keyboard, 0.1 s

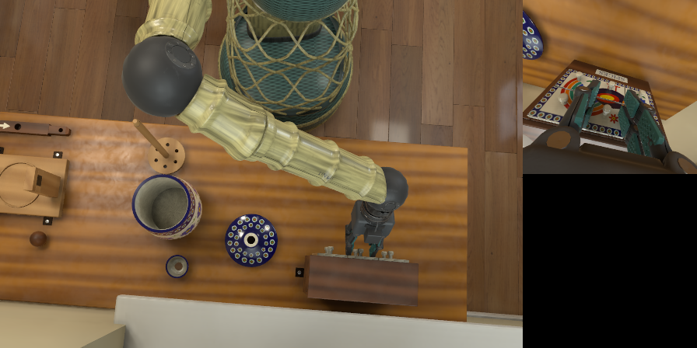R 238 1143 32, -3 90 -43, 100 0 -8, 43. Base. Camera 1291, 0 99 17, 100 0 0

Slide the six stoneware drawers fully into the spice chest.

> x1
